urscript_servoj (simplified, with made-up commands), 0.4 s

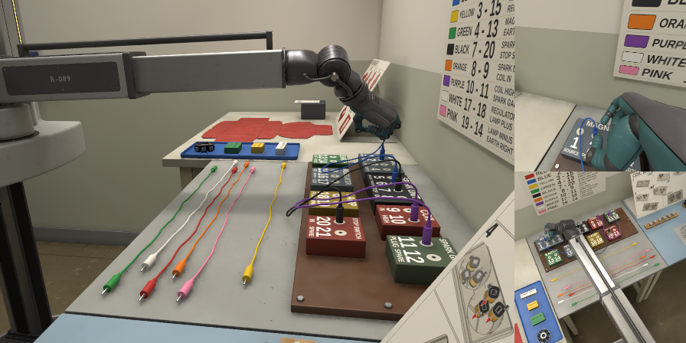R joints -6 91 293 26 -54 12, 922 202 110, -4 55 -84, 100 -4 -7, 6, tips 18 30 104, 18 66 105, 6 36 85, -9 31 78, -18 32 70. Torso joints 609. Base. Camera 829 -762 314, -19 93 -30, 98 20 -2
servoj([-0.1075, 1.5949, 0.293, 0.4517, -0.9383, 0.2169])
rq_move(239)
set_thumb([0.018, 0.030, 0.104])
set_index([0.018, 0.066, 0.105])
set_middle([0.006, 0.036, 0.085])
set_ring([-0.009, 0.031, 0.078])
set_little([-0.018, 0.032, 0.070])
set_torso([0.609])
set_base([0.000, 0.000, 0.0000])

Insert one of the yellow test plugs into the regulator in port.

servoj([-0.1476, 1.6075, 0.220, 0.3900, -0.9441, 0.2327])
rq_move(240)
set_thumb([0.018, 0.030, 0.103])
set_middle([0.006, 0.036, 0.087])
set_little([-0.018, 0.032, 0.071])
set_base([0.000, 0.000, -0.0001])
